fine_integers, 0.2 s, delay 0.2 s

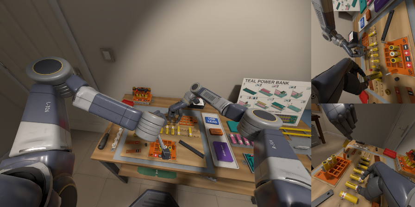R 522 -53 924, -43 1 -90, -1 100 2, 10, tips 15 29 124, 16 65 125, 6 43 74, -10 40 66, -21 39 59. L 407 65 1016, 29 50 -82, -70 69 18, 4, tips 15 -33 124, 16 -60 126, 7 -45 63, -10 -42 56, -22 -41 51. Base. Camera 116 10 1458, 71 9 -69, 13 -99 0
52164,-5299,92435,159,-27018,-184,1033,1493,2861,12407,1570,6453,12482,641,4333,7403,-985,4011,6569,-2148,3902,5948,40684,6451,101612,-9421,24402,5231,408,1537,-3342,12401,1575,-6042,12563,684,-4459,6266,-1034,-4186,5612,-2187,-4123,5100,0,0,0

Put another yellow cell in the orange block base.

52161,-5380,92432,154,-27023,-187,1043,1499,2842,12409,1562,6428,12476,636,4348,7414,-993,3996,6611,-2113,3960,5897,38136,4417,98400,-10221,22692,6417,0,1746,-5030,11806,1831,-4356,11937,682,-4459,6255,-1009,-4165,5628,-2122,-4050,5120,-19,3,-1
